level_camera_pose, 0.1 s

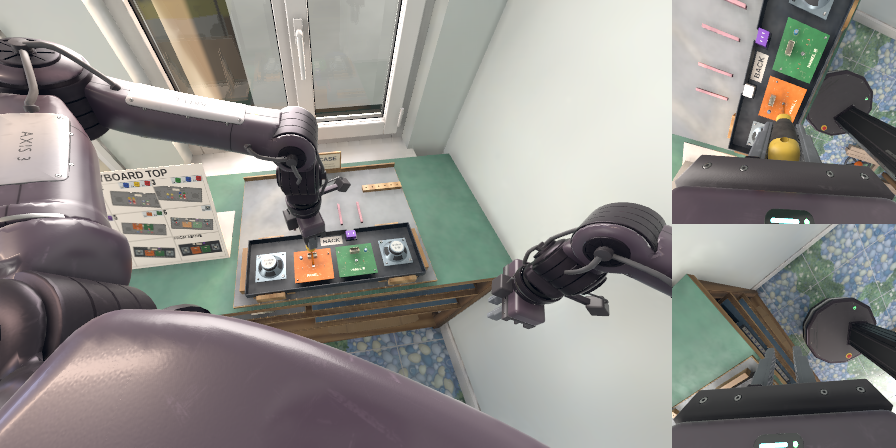R 343 555 165, 0 100 1, -37 0 -93, 25. L -64 525 324, 0 100 0, 39 0 -92, 32. Base. Head 22 55. Camera 732, 0 82 57, 100 0 0
R586639291500600501463500407025 L484631331500600500539500408032 B500500500 E500500

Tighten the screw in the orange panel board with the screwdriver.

L484633331500600500531500405000
